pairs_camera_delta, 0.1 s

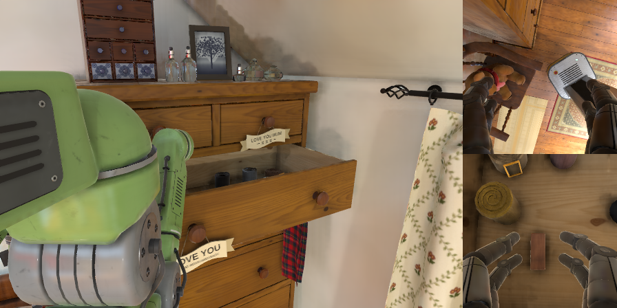R -193 171 839, -24 75 62, 85 -14 50, 56, tips 19 -36 147, 18 36 147, -18 36 147, -18 -36 147. L -458 329 726, 8 93 35, 65 22 -73, 126, tips 18 74 147, 18 -74 147, -18 -74 147, -18 74 147. Camera 1608, 1 -96 -28

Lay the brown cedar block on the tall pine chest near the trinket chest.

R: position x=+2 y=+1 z=-2 grip=+1 thumb thumb_x=+0 thumb_y=+0 thumb_z=+0 index index_x=+0 index_y=+0 index_z=+0 middle middle_x=+0 middle_y=+0 middle_z=+0 ring ring_x=+0 ring_y=+0 ring_z=+0 | L: position x=+0 y=+0 z=+0
